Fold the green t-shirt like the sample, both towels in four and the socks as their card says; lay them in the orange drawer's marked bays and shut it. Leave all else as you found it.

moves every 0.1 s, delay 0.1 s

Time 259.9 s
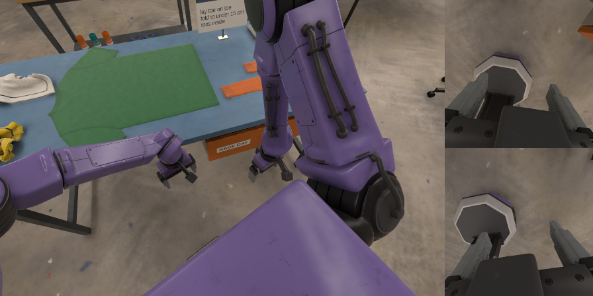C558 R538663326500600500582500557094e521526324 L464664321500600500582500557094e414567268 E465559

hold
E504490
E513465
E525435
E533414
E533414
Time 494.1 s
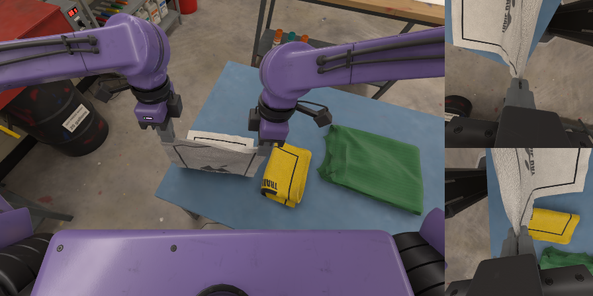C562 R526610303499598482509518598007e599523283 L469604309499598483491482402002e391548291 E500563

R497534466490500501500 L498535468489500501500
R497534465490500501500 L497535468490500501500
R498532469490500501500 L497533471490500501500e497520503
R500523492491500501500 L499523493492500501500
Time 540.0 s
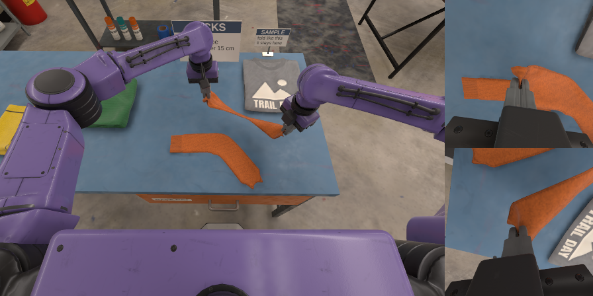C562 R553638337497600504448495585003e620567285 L486637375505600500600495498004e428570313 E500563

R474500494500496500500 L471500487500496500500e466499491
R474500494500496500500 L471500488500496500500
R475500494500496500500 L472500488499496500500
R482500496e490502510 L480501492
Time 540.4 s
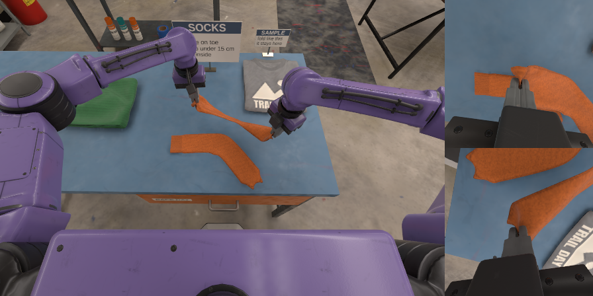C562 R544638335497600504444495582003e616566290 L476638371505600501600495503004e416570310 E500563

hold
R498500499500499501500 L498500499
hold
hold
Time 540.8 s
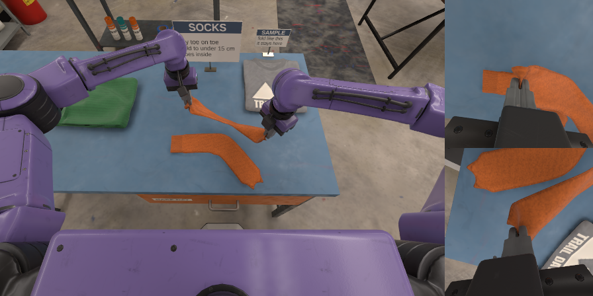C562 R540638334497600504442495581003e614567293 L471638369506600500600495505004e411569309 E500563

hold
hold
hold
hold
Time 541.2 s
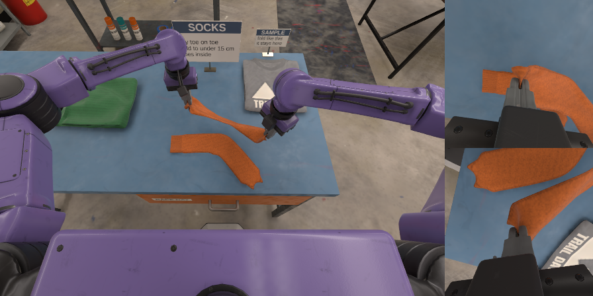C562 R540638334497600504441495581003e614567292 L471638369505600500600495505004e411569309 E500563

hold
hold
R497502493 L496502493
R493505487 L493505487
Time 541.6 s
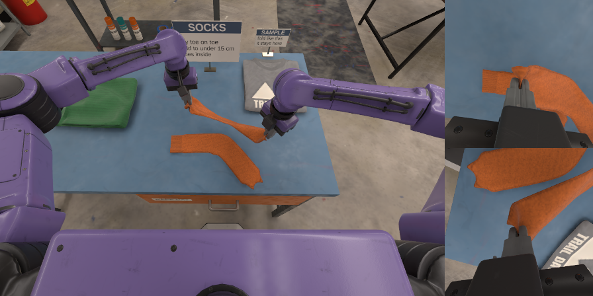C562 R539638334497600504441495581003e613567292 L471638369505600500600495505004e411569309 E500563

R491507482 L490507482
R490507481 L490507481
R490507480 L490507480
R491508481 L491507481e484504492
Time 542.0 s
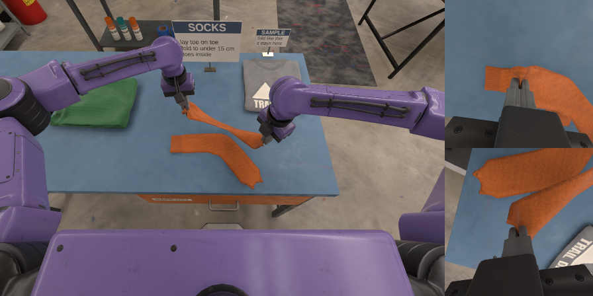C562 R537640329497600504441495581003e613567293 L468640364505600500600495505004e406569306 E500563

R493510486 L493510486
R495513490e497509503 L495514490
R497516494 L497517494
R498517495 L497517494
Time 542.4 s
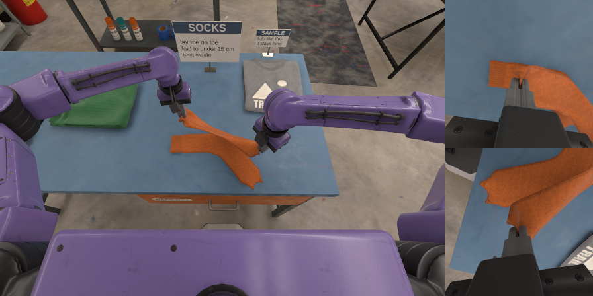C562 R534644324497600504441495581003e613568294 L466644359505600500600495505004e402570304 E500563

R497518493 L497518492
R495519490 L495518489
R493519487 L494519488
R493520487 L493520487e493510495
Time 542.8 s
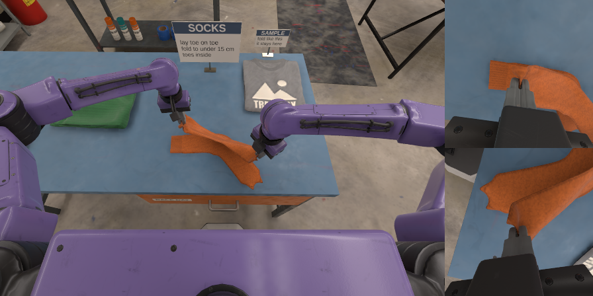C562 R533650321497600504441495581003e611572294 L464650356505600500600495505004e400573303 E500563

R494520487 L493521488e491511493
R494521487 L494521487
R494521487 L494521488
R494521488 L494521488
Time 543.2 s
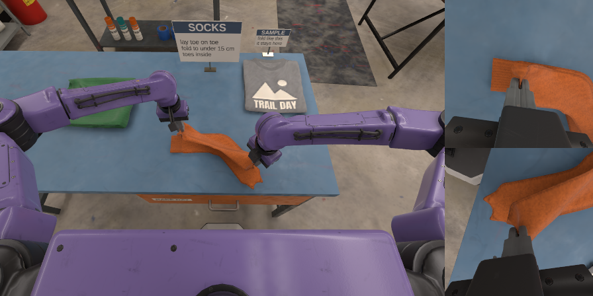C562 R531657317497600504441495581003e610575296 L462657351505600500600495505004e397576301 E500563

R495519490e495513502 L495519490
R496517493 L496516493
R497515494 L497515494
R498514495 L497514495
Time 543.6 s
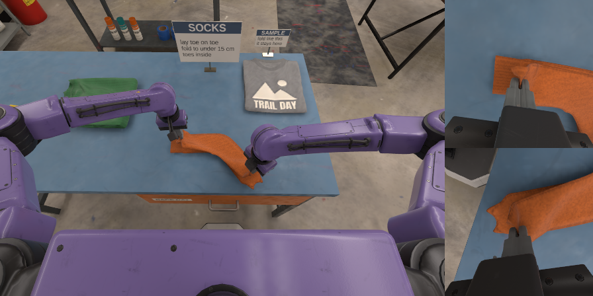C562 R529664313497600504441495581003e608579297 L460664348505600500600495505004e396578300 E500563

R498514495 L497514495e499509498
R498513496 L497513495e499509498
R498509496 L498509496
R499504498
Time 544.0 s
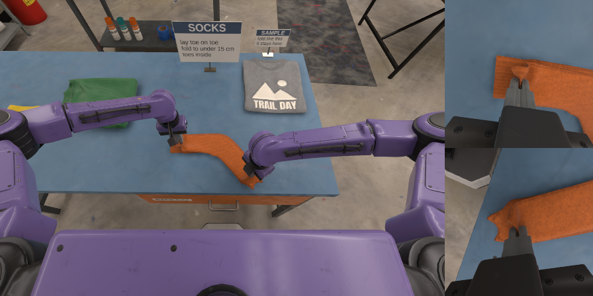C562 R528669312497600504441495581003e606582298 L459669346505600500600495505004e396580299 E500563

hold
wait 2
R500500500
R501501500 L500501500
R503502501 L500503500
